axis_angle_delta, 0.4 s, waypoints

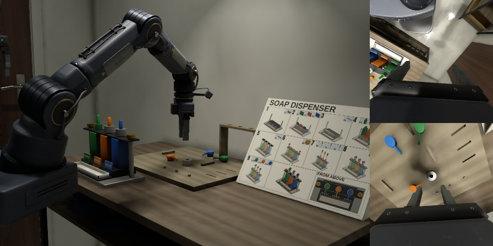R 589 -346 905, -1 0 -100, -82 -57 0, 48. L 311 230 1123, 0 0 -100, 0 100 0, 110. Base. Camera -790 -903 1192, 92 37 -16, 37 -93 0

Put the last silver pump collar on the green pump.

right position: 0.6 -1.1 -7.5; rotation: -0.02 -0.02 1.00 14.5
left position: 0.0 0.0 0.0
base: 0.0 0.0 0.0
